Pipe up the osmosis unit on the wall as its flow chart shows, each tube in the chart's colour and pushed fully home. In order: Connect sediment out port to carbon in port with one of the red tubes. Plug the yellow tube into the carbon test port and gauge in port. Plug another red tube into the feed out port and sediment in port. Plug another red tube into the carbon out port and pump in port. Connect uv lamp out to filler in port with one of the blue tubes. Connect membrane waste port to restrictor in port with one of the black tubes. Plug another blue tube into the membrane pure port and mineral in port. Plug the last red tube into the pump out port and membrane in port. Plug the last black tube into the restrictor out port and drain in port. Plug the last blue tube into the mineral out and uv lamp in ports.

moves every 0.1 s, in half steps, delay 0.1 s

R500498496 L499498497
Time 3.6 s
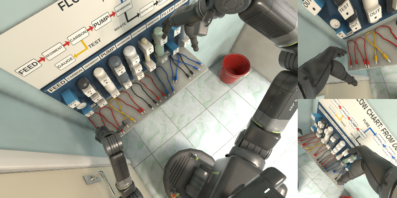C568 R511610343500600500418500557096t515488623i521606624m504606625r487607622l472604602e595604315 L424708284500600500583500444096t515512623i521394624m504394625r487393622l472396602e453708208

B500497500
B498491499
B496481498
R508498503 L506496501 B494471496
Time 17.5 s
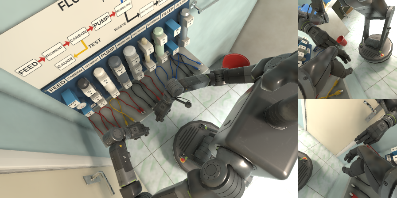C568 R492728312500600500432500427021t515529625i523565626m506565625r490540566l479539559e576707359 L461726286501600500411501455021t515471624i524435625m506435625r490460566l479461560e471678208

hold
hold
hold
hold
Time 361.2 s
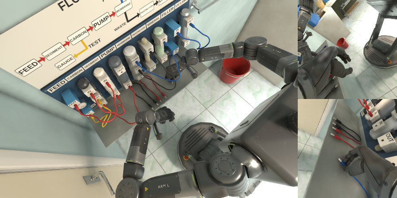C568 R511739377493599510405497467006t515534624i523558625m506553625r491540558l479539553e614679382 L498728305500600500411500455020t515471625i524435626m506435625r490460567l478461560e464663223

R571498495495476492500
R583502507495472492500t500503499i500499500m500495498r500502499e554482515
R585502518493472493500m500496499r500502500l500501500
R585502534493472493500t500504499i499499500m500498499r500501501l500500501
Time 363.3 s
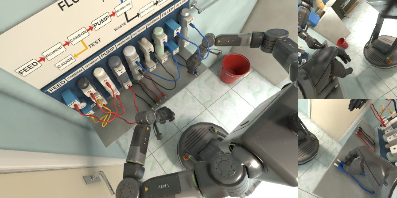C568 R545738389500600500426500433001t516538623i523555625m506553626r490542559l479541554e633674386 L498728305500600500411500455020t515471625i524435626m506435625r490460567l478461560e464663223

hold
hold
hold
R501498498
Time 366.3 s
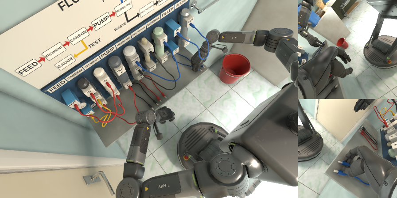C568 R555740397500600500431500428020t515529624i524565626m506565625r490540566l478539560e637673386 L498728305500600500411499455020t515471625i524435626m506435625r490460567l478461560e464663223

R507486504
R503476499
R508470486
R523470467500498500500
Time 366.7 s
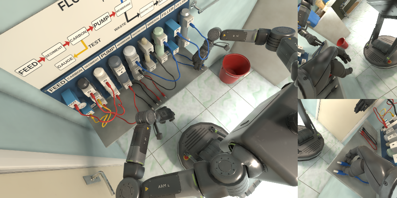C568 R556736397500600500431500427021t515529624i524565626m506565625r490540566l478539560e639671386 L498728305500600500411500455020t515471625i524435626m506435625r490460567l478461560e464663223

R539478444500500500500
R556488426
R556496410500504500500
R549500396500506500500
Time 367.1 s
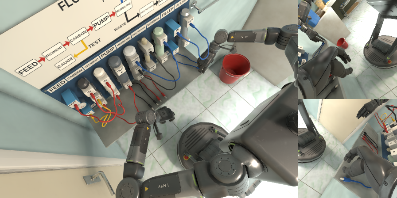C568 R565734385500600501431500428021t515529624i524565626m506565625r490540566l478539560e652668384 L498728305500600500411500455020t515471625i524435626m506435625r490460567l478461560e464662223

R523498387498510499500
R491498386498510499500
R459498396498510499500
R432498413500510500500
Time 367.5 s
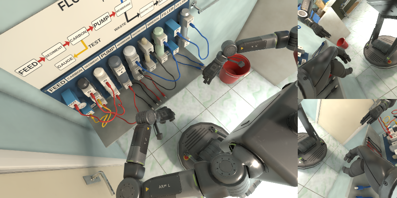C568 R567734366500600500427501432021t515529624i524565626m506565625r490540566l478539560e657668382 L498728305500600500411499455020t515471625i524435626m506435625r490460567l478461560e464663223

R424498429499508502500
R426498442499506502500
R446498459
R468498475500502500500
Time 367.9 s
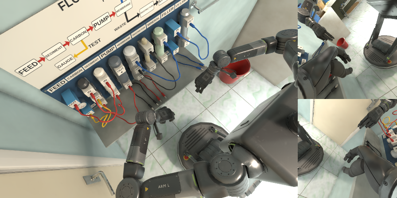C568 R553734353500600500424500435021t515529624i524565626m506565625r490540566l478539560e647674383 L498728305500600500411499455020t515471625i524435626m506435625r490460567l478461560e464663223

R487498490
hold
hold
hold
hold
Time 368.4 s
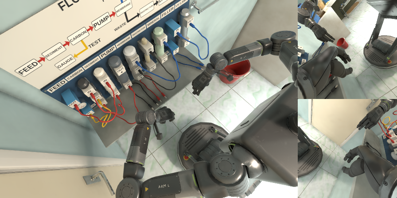C568 R550734351500600500423500436021t515529624i524565626m506565625r490540566l478539560e642676383 L498728305500600500411499455020t515471625i524435626m506435625r490460567l478461560e464663223

R501500498e506524487
Re507544474
Re509558463
Re507554462
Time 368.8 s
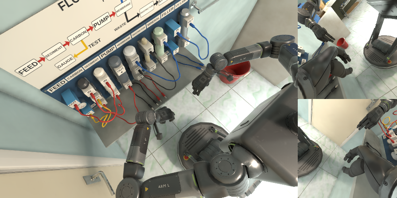C568 R550734351500600500423500436021t515529624i524565626m506565625r490540566l478539560e643680381 L498728305500600500411500455020t515471625i524435626m506435625r490460567l478461560e464663223

Re504554460
Re500556458
Re498556454
Re496548457
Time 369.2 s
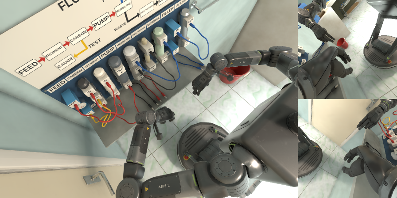C568 R550734351500600500423500436021t515529624i524565626m506565625r490540566l478539560e643693372 L498728305500600500411500455020t515471625i524435626m506435625r490460567l478461560e464663223

hold
R502498501
hold
hold
hold
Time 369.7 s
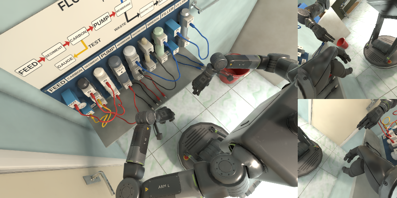C568 R550734351500600500423500436021t515529624i524565626m506565625r490540566l478539560e643696368 L498728305500600500411500455020t515471625i524435626m506435625r490460567l478461560e464662223

R486498489
R470498476500502500500
R442500457
R419500445500504500500
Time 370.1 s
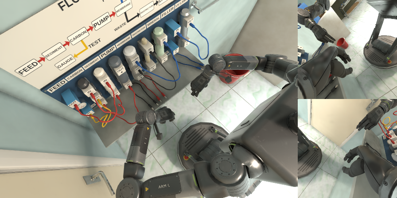C568 R545734347500600500423500436021t515529624i524565626m506565625r490540566l478539560e637698368 L498728305500600500411499455020t515471625i524435626m506435625r490460567l478461560e464662223

R391500444502504501500
R371498457502506501500
R356498481
R354498503499504502500
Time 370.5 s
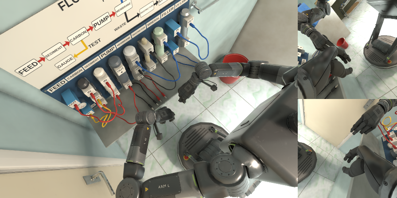C568 R522734339501600500421501439021t515529624i524565626m506565625r490540566l478539560e614702363 L498728305500600500411499455020t515471625i524435626m506435625r490460567l478461560e464662223

R366498529
R386498551501504503500
R413496568
R433496574
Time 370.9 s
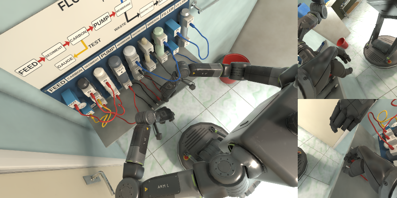C568 R498734346501600500420501440021t515529624i524565626m506565625r490540566l478539560e592695361 L497728305500600500411500455020t515471625i524435626m506435625r490460567l478461560e464662224

R456496562
R472498544
R488498523
hold
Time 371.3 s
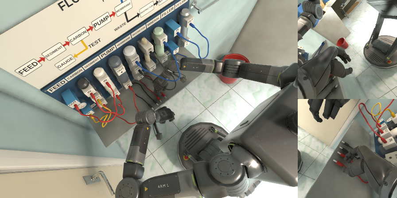C568 R492734355500600500420500440021t515529624i524565626m506565625r490540566l478539560e586690361 L498728305500600500411500455020t515471625i524435626m506435625r490460567l478461560e464662224

hold
hold
R503498499500500500500
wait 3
R508498495
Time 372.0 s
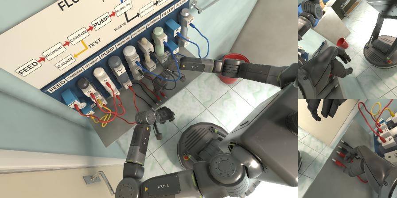C568 R491734355500600500420500440021t515529624i524565626m506565625r490540566l478539560e585690361 L498728305500600500411500455020t515471625i524435626m506435625r490460567l478461560e464662223

R511500490500498500500
R514510485
R515518483500498500500
R513524487500498500500
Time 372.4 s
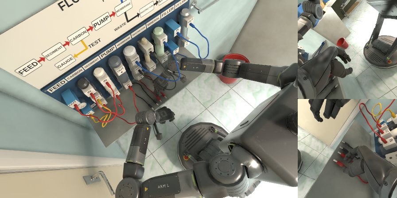C568 R493735354500600500420500440021t515529624i524565626m506565625r490540566l478539560e587691361 L498728305500600500411500455020t515471625i524435626m506435625r490460567l478461560e464662223

R509522494
R504514498
R501508498t500503500i500496500m500497500
Rt500505500i500494500m500495500
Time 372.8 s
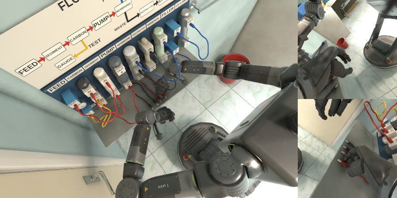C568 R494739352500600500421500439021t515529624i524565626m506565625r490540566l478539560e588693360 L498728305500600500411500455020t515471625i524435626m506435625r490460567l478461560e464662223

R503500499t500505500i500493500m500495500
Rt500505500i500493500m500495500
Rt500505500m500495500
Rt501500500i499499499m500497500
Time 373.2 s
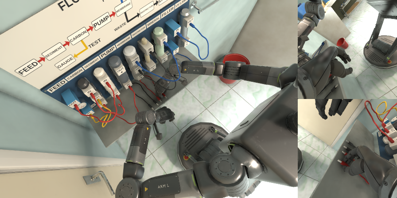C568 R494740352500600500421500439010t515533625i524558627m506559626r490540566l478539560e588693360 L498728305500600500411500455020t515471625i524435626m506435625r490460567l478461560e464662224

Rt501505498i499496498m500498499
Rt501510497i499494498m500497498r500500497l501501498
R504498500t501514495i499493497m500496497
R507494500t501513496i499493498r500500497l501500497
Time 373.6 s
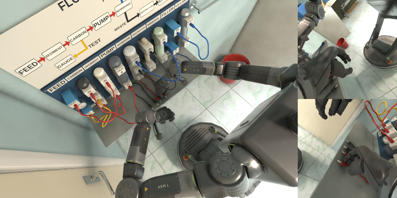C568 R494740352500600500421500439009t515534625i524557626m506558626r490540565l479539559e588693360 L498728305500600500411500455020t515471625i524435626m506435625r490460567l478461560e464662224

R514490500i498493498m500495498r500500497l501500497
R537486497500498500500r500500497
R563486497500496500500r500500497l500500498
R589490497500494500500r500500497l500500498
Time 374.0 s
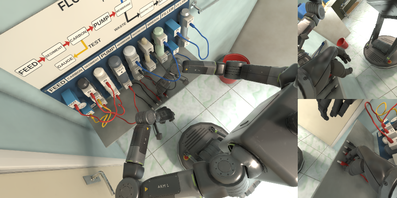C568 R496739352500600500421500439008t514535624i524557626m507558625r490540561l479540556e590693361 L498728305500600500411500455020t515471625i524435626m506435625r490460567l478461560e464662224

R602496495500492500500
R602506495500492500500m499494497r500501497l500501498 L503498499500504500500
R593512494498492499500 L503498499500506500500
R570514497 L501498503500510500500
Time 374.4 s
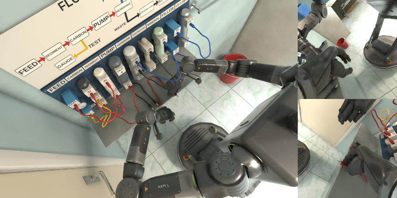C568 R514738352500600501424500435008t514535624i524557626m506558625r490540558l479540553e607698365 L498728305500600500410500456020t515471625i524435626m506435625r490460567l478461560e464662224

R543510499t502509497i499495498m500496498l500500499 L500498512500510500500
R521506501500498500500t501503499i500498499m500499499l501500500 L497502531500512500500
Rt500499500i500501500m500501500r500500501l500500501 L494504555500514500500
Rt500499500i500502500m500502500l500500501 L490508581500514500500
